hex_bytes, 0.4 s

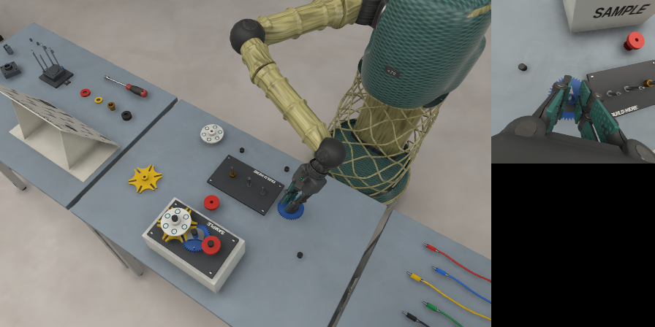R 140 1064 537, -41 89 -22, -47 0 88, 16. Camera 1173, 0 84 54, 100 0 0

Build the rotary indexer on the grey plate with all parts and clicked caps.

88C9167D49BC7F94B5FFF
